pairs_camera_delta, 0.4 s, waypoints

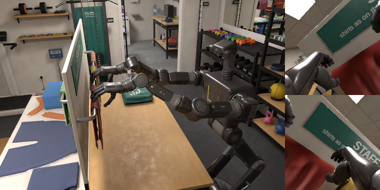R -247 -61 1285, -57 78 25, -79 -45 -41, 52, tips 15 13 124, 21 80 125, 4 80 125, -13 81 122, -27 83 109. L -204 30 1096, -58 78 25, 79 46 40, 51, tips 15 -13 124, 21 -80 125, 4 -80 125, -12 -80 122, -28 -83 109. Base. Camera 1837, -3 -90 -44

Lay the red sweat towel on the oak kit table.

R: position x=-19 y=+22 z=+8 grip=+1 thumb thumb_x=+0 thumb_y=+0 thumb_z=+0 index index_x=+0 index_y=+0 index_z=+0 middle middle_x=+0 middle_y=+0 middle_z=+0 ring ring_x=+0 ring_y=+0 ring_z=+0 little little_x=+0 little_y=+0 little_z=+0 | L: position x=-20 y=+23 z=+7 rotation rx=+0.0 ry=+0.0 rz=+0.0 grip=+1 thumb thumb_x=+0 thumb_y=+1 thumb_z=+0 index index_x=+0 index_y=+0 index_z=+0 middle middle_x=+0 middle_y=+0 middle_z=+0 ring ring_x=+0 ring_y=+0 ring_z=+0 little little_x=+0 little_y=+0 little_z=+0 | base forward=+0 left=+0 turn_left=+0.0
